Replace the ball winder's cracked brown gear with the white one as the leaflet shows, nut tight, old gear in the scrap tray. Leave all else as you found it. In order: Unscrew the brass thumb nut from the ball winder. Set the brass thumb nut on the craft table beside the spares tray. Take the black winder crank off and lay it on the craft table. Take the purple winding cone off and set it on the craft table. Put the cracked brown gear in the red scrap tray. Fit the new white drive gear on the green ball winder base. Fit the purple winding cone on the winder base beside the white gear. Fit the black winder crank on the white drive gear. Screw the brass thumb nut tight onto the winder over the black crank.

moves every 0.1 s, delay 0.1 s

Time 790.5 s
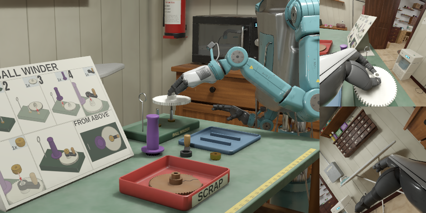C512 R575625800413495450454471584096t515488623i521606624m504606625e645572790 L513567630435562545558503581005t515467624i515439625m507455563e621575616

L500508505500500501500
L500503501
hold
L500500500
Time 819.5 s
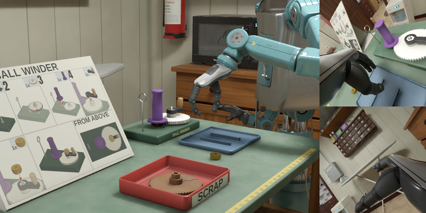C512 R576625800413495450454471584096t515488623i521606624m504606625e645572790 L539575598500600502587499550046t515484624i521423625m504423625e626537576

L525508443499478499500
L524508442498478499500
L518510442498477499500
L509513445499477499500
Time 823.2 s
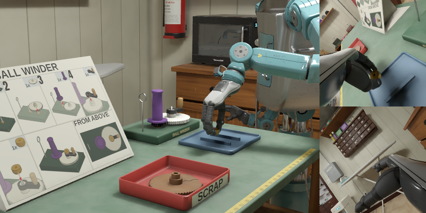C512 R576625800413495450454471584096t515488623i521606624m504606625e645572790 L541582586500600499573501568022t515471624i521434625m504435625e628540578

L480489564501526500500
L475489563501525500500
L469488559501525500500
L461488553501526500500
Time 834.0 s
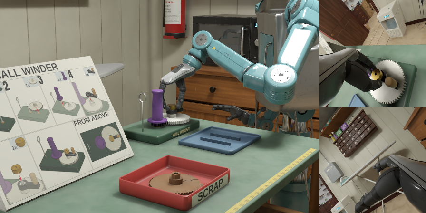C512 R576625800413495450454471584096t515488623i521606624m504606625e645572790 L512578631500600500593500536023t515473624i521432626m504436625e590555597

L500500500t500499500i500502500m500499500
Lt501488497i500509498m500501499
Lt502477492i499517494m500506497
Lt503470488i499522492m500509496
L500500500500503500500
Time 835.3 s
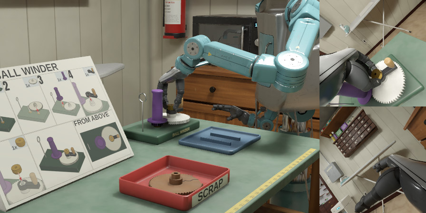C512 R576625800413495450454471584096t515488623i521606624m504606625e645572790 L512578631500600500570500429018t514469624i522434625m504439624e592543587

L500500500500550500500
L500500501500547500500
L501500500500530500500t505472489i498523492m501507498
L501500500499512500500
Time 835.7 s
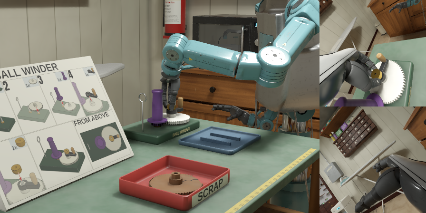C512 R575625800413495450454471584096t515488623i521606624m504606625e645572790 L511578632500600501517501401018t514469624i521433625m504439624e580541593

hold
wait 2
L500500500500500500500
hold
hold
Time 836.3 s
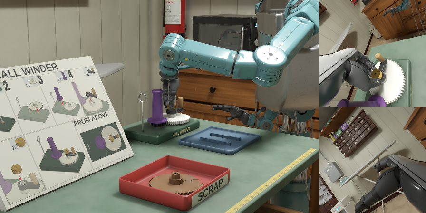C512 R576625800413495450454471584096t515488623i521606624m504606625e645572790 L511578632500600500515500401018t515469624i521433626m504439624e579541594

hold
L501500500500499500500t503482494i500514496m500504498
L502500499499497500500t501497500i500502500m500501500
L502500499499496500500t500501500i500499500m500499500
L501500499500492499500t500501500i499499500m500499500
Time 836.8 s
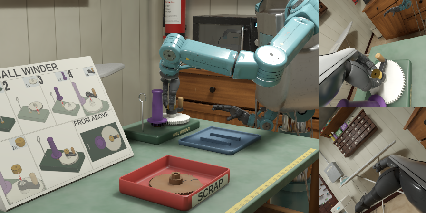C512 R576625800413495450454471584096t515488623i521606624m504606625e645572790 L511578632499600500518500402021t514471624i521432626m504438625e580541593

L501501499500473499500t501502500i499499500m500498500
L501501499499453500500t501502500i500498500m500498500
L502501499500443501500t501506500i500496500m500494500e537507483
L502499500500442501500t500504500i501497499m501494500e529514494
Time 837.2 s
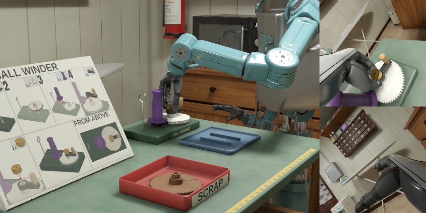C512 R576625800413495450454471584096t515488623i521606624m504606625e645572790 L512578631501600499567499426028t515474624i521428626m504434625e591543587

L501497500501442501500t500503500m500495500
L500495501500442501500i500501499m500499500
L500498501500441501500i500503500
L500502501500442501500
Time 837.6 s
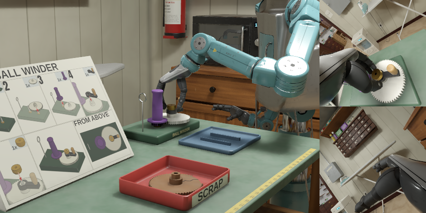C512 R576625800413495450454471584096t515488623i521606624m504606625e645572790 L512577631501600500600499500032t515477624i521428625m504430625e594550591

L500502501500459501500
L500500501499481501500
hold
hold
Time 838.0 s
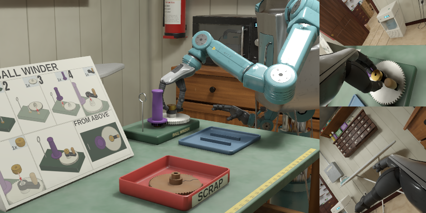C512 R576625800413495450454471584096t515488623i521606624m504606625e645572790 L512578631500600500593500536031t515477624i521430625m504430625e590555598

hold
Lt500496500i500504500m500504500
Lt500490500i500510500m500509500
Lt501495499i500503499m500501500
Lt502486496i500509497m500502499
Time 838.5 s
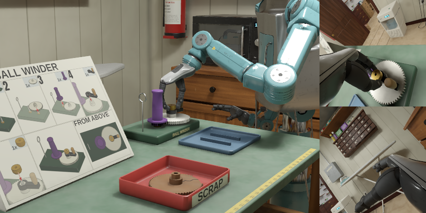C512 R576625800413495450454471584096t515488623i521606624m504606625e645572790 L512578631500600500593500536023t515473625i521433626m504436625e590555598

Lt503476491i499516494m500504497
Lt503474490i499518494m500507497
L500500499500505500500t503479493i499516495
L499500499500518500500m500503499e508489486
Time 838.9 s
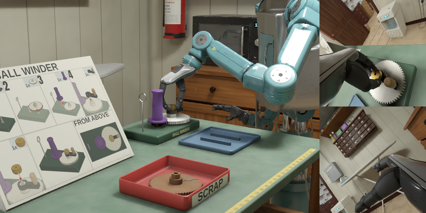C512 R576625800413495450454471584096t515488623i521606624m504606625e645572790 L512578631500600500594500534019t514470623i521434625m504438623e590554597

L499500499500528499500t503477492i499518494m501504499
L499500499500533499500t503474490i499520493m501505499
L499500500500533500500t503473490i499521493
L499500500501533500500t503473489m500505498
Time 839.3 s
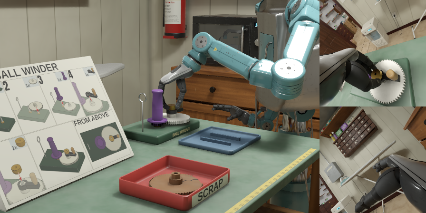C512 R576625800413495450454471584096t515488623i521606624m504606625e645572790 L512578631500600499600500491019t515470624i522434625m505438624e594548589

L500500500501528500500t503474490i498520493
L500500500501516500500t503480493i498516495m500503499
hold
L500500500500501500500t503482494i500515495m500502499
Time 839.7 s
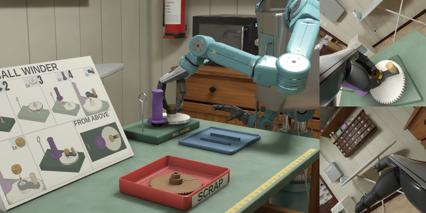C512 R576625800413495450454471584096t515488623i521606624m504606625e645572790 L512578631500600500594500466019t515470624i521433625m504438624e595545587

hold
hold
L500500500500511500500
L500500500500522500500
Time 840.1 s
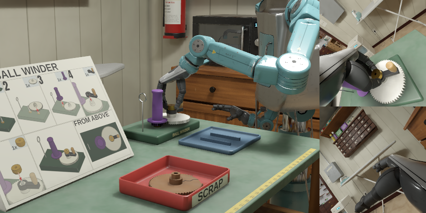C512 R576625800413495450454471584096t515488623i521606624m504606625e645572790 L512578631500600500592500460019t515470624i522433625m504437624e595545586

L500500500500527500500
L500500500500528500500
L500500500500528499500
L500500501500526499500
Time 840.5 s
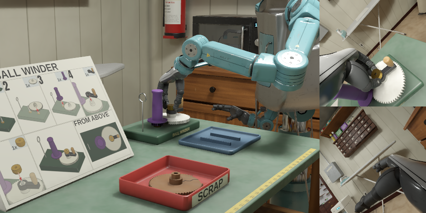C512 R576625800413495450454471584096t515488623i521606624m504606625e645572790 L512578631500600500569500428019t515469623i522433625m504437624e592542587

L500500501500517500500t502481494i499517495m500504499
hold
L501500500t502478492i498519494m501505498
Lt503475491i498521493m501506498
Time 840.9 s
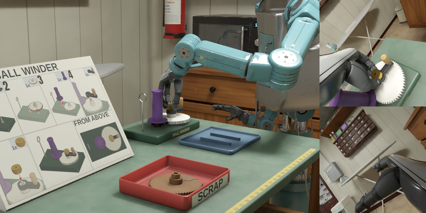C512 R576625800413495450454471584096t515488623i521606624m504606625e645572790 L511578631500600500558500418019t514470624i521433625m504438624e589542588

Lt504473489m501506497
L501500500499507500500i499521492
L500500500499520500500
L500500500500529500500
L500500500500533499500
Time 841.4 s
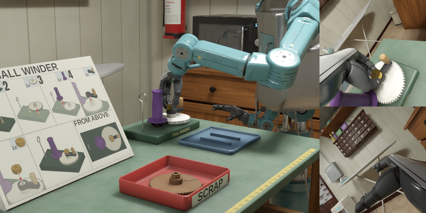C512 R576625800413495450454471584096t515488623i521606624m504606625e645572790 L511578631500600500542500409019t515469623i520433625m504438623e585542590

L501500500499533500500t502481494i501518495m500503499
L501500500499533500500t502480493i501519494m500504499
L501500500500526500500t502477491i500520493m500505498
L501500500499514499500t503474490i499522492m500507497
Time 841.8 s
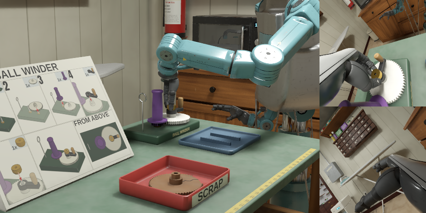C512 R576625800413495450454471584096t515488623i521606624m504606625e645572790 L511578632500600500497500400019t514469623i522433625m504437624e575539597

L501500499499504500500t504474490
L501500499
hold
L500500500500500500500
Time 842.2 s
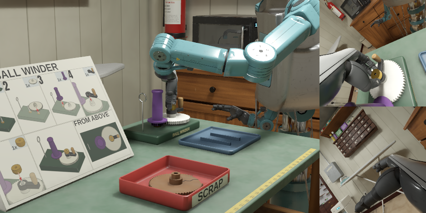C512 R576625800413495450454471584096t515488623i521606624m504606625e645572790 L511578632500600500489500401018t513469623i523434625m504437624e574539598

hold
hold
hold
L500500500500500500500
Lt506474490i497521492
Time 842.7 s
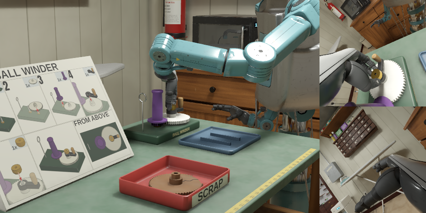C512 R576625800413495450454471584096t515488623i521606624m504606625e645572790 L511578632500600501488501401018t514469623i523434625m504438623e573539598

hold
hold
Lt505475491m501505498
L501500499499498500500t502488496i499510497m500502499
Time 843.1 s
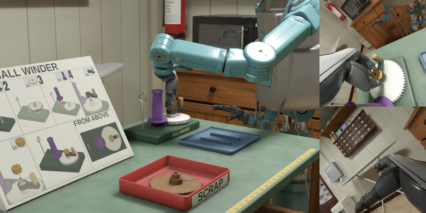C512 R576625800413495450454471584096t515488623i521606624m504606625e645572790 L511578632500600501488501401019t515469624i521434625m504438623e573539598

L502500499499496500500t499500500i501500500m500499500
L501500499499495500500t500501500i500499500
L501500499499492500500t500501500i500499500m500499500
L501501498499475500500t501501500i500498500m500498500
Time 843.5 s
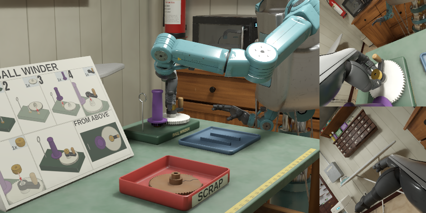C512 R576625800413495450454471584096t515488623i521606624m504606625e645572790 L511578632500600500496500400023t513472624i521431625m504436624e575539597

L501501498500457500500t501503500i500497500m500497500
L501500498500447500500
L501499499500445501500
L501499500501444501500
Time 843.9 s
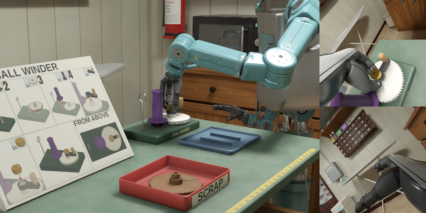C512 R576625800413495450454471584096t515488623i521606624m504606625e645572790 L512578631501600498560498420029t514474624i522428626m504433624e589542588

L501499501501445501500
L501497501501445501500
L501496501500445501500t500501500i500501500
L500499501500444501500i500502500m500498501
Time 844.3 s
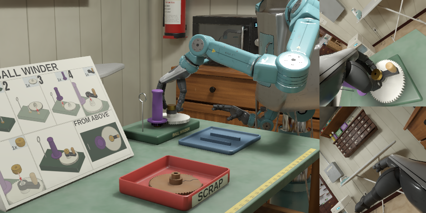C512 R576625800413495450454471584096t515488623i521606624m504606625e645572790 L512577631501600500599499486029t514475624i522428626m504433624e594546588

L500503501500448501500t501502500
L500503501500466500500m500498501
hold
L500500499
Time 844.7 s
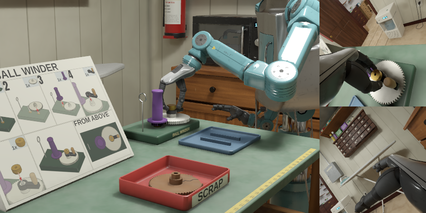C512 R576625800413495450454471584096t515488623i521606624m504606625e645572790 L512578632500600500594500535031t515476624i522430626m504431625e590552596

hold
Lt500500501m501499501
L500500500500500500500t500496501i500505500m501504501
Lt500490500m500505500
Lt500494500i500506500m500506500
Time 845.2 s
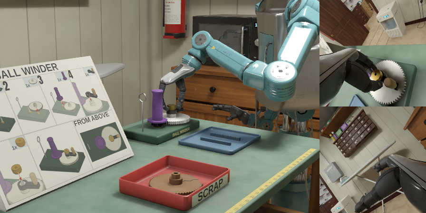C512 R576625800413495450454471584096t515488623i521606624m504606625e645572790 L512578631500600500594500535025t515473625i522433626m504434626e590552596

Lt500499500i500502500
Lt501489496i499509497m500503498
Lt502477492i499516494m500506496
Lt503469488i499521492m500508496
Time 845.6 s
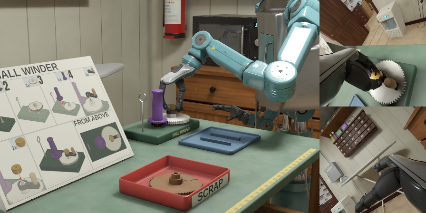C512 R576625800413495450454471584096t515488623i521606624m504606625e645572790 L512578631500600500594500535020t515471624i521434625m504439624e590552596

hold
L500500500500507500500i498521492
L499500500500519500500
L499500499500529500500t505471488
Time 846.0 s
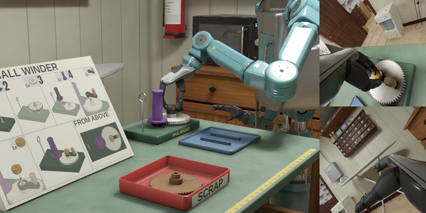C512 R576625800413495450454471584096t515488623i521606624m504606625e645572790 L512578631500600500597500524018t514470624i521434625m504440623e591551593

L499500499500533500500
L499500500500533500500
L499500500500533500500
L499500500501526500500t499471489i501523492m501503499
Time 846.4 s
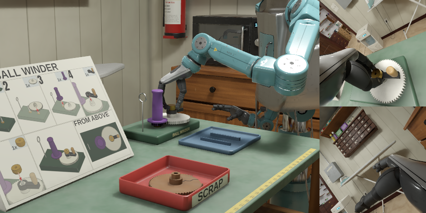C512 R576625800413495450454471584096t515488623i521606624m504606625e645572790 L512578631500600499597499478018t519470624i519433625m504441623e595545587

L500500501501514500500
hold
L500500502500501500500t496472489
hold
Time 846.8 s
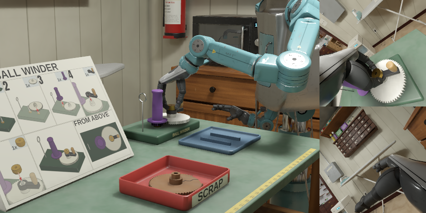C512 R576625800413495450454471584096t515488623i521606624m504606625e645572790 L512578631500600500594500466018t519470624i522433626m505441623e595543586

hold
L500500502500508500500
L500500502500514500500
L500500502500511500500
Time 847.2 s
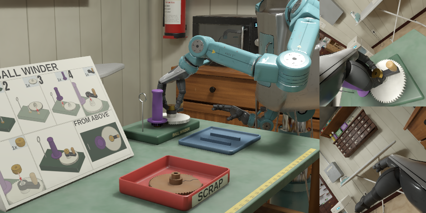C512 R576625800413495450454471584096t515488623i521606624m504606625e645572790 L512578631500600500591500458018t519470624i522432626m505441623e595543585

Lt495471488
hold
Lt504476490i498524491
hold
L500499501500500500500
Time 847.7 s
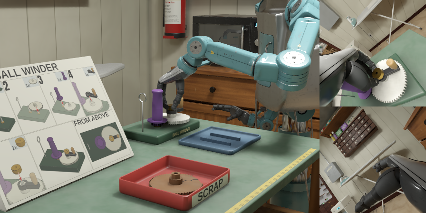C512 R576625800413495450454471584096t515488623i521606624m504606625e645572790 L511578630499600499589501455012t511466623i523434626m505444622e595542585

Lt507477491
L501500501t507475491i497526491m500504499
hold
L500500500500500500500t507474490i498526490m500504499
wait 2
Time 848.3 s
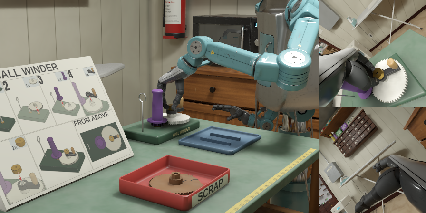C512 R576625800413495450454471584096t515488623i521606624m504606625e645572790 L511578630499600500589501455009t512466623i517436625m505447622e595542585

hold
L500500500500500500500
hold
Lt507474489m500499500
hold
L500500501t505479492i504521492m500499500
L501500503500498499500t502492498i502508498m500501500
L503500505500496498500t499501500i499500500m500501500
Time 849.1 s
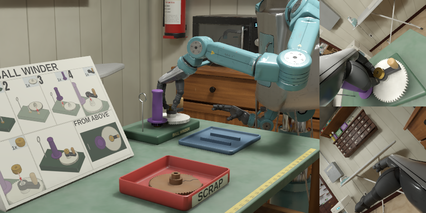C512 R576625800413495450454471584096t515488623i521606624m504606625e645572790 L511578630499600499590501456010t513466623i518435626m504447621e595542585

L503501506500494499500t499501500i498499500m500499500
L503501505500493499500t501502500i499499500m500498500
L502501504501494499500t502502500i499499499m500497500
L502500503501496500500t502505500i499496499m500493501
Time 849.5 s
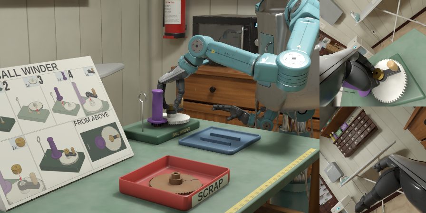C512 R576625800413495450454471584096t515488623i521606624m504606625e645572790 L511578630500600499593500464015t511469624i516432626m504445621e595543586

L502492503500504500500t503512500i501490499m500482502
L501483503500512500500t503516500i503484499m501472503
L500477500501508499500t502517501i502484500m501468501
L500475498503498499500t501517500i502484500m500479501
